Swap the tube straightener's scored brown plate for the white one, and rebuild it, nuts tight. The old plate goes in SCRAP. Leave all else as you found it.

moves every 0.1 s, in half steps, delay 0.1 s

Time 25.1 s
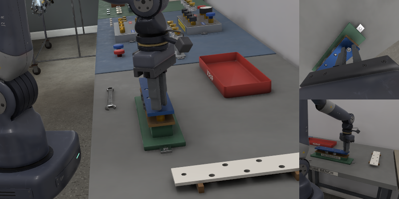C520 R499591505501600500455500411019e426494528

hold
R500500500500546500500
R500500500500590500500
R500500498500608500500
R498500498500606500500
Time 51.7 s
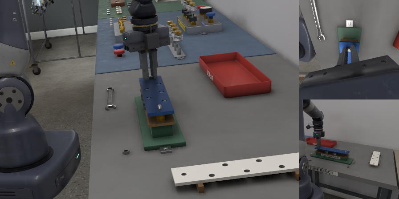C520 R494592561501600500587499549012e422494537

R500498498500394500500
R500498498500392500500
R500498498500392498500
R500498498500390498500
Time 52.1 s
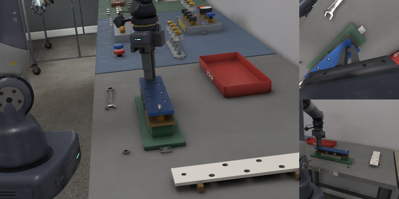C520 R494592561500600500525499597012e423494537

R500498498500392500500
R500498498500392500500
R500498498500392498500
R500498498500392498500
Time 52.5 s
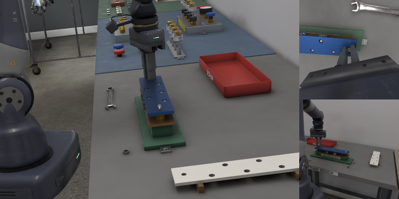C520 R494592561500600501446500584012e422494537

R500498498500392500500
R500498498500390500500
R500498498500390498500
R500498500500392498500
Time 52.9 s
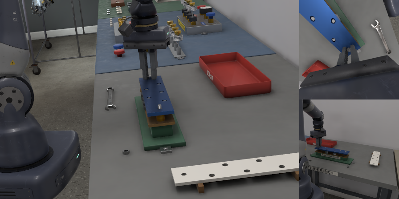C520 R494592561501600501402500519012e422494537

R500498500500392498500
R500498498500392500500
R500498498500392500500
R500498498500392498500
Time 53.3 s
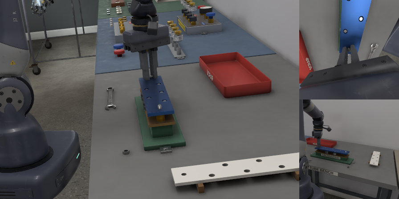C520 R494592561501600501419501442012e422494537

R500498498500392498500
R500498498500390498500
R500498498500398500500
R500498498500438500500
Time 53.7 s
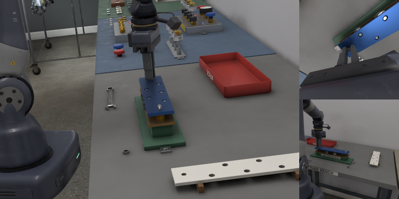C520 R494592561501600501487501401012e422494537

R500498498500478500500
hold
hold
R500498498500500498510
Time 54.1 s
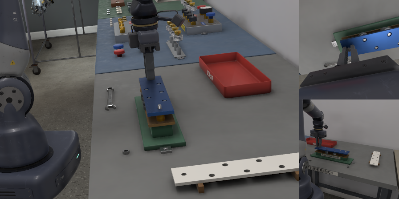C520 R494592561500600501515501401012e423494537

R500498498500500498507
hold
hold
hold
